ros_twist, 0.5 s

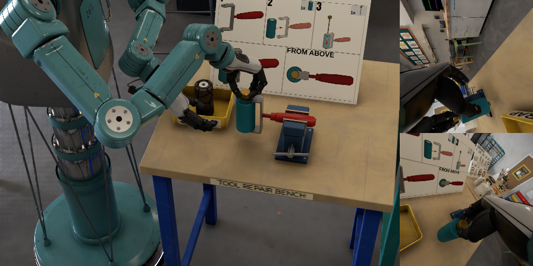R 509 -158 168, 0 0 -100, 97 26 0, 18, tips 14 30 124, 24 64 125, 7 63 124. L 406 -191 120, 72 24 -65, -31 95 0, 66, tips 15 -6 124, 21 -87 126, 4 -88 126. Base. Camera 494 -1429 1245, -6 72 -69, 100 4 -5

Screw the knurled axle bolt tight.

right_twist: {linear: {x: 0.001, y: 0.001, z: 0.003}, angular: {x: -0.01, y: -0.01, z: -0.23}}
right_gripper: {position: 0.021}
right_thumb: {thumb_x: -0.003, thumb_y: -0.036, thumb_z: 0.011}
right_index: {index_x: 0.003, index_y: 0.021, index_z: 0.005}
right_middle: {middle_x: 0.001, middle_y: 0.017, middle_z: 0.006}
left_twist: {linear: {x: 0.000, y: 0.000, z: 0.000}, angular: {x: 0.00, y: 0.00, z: 0.00}}
left_gripper: {position: 0.066}
left_thumb: {thumb_x: 0.000, thumb_y: 0.000, thumb_z: 0.000}
left_index: {index_x: 0.000, index_y: 0.000, index_z: 0.000}
left_middle: {middle_x: 0.000, middle_y: 0.000, middle_z: 0.000}
cmd_vel: {linear: {x: 0.000, y: 0.000}, angular: {z: 0.000}}
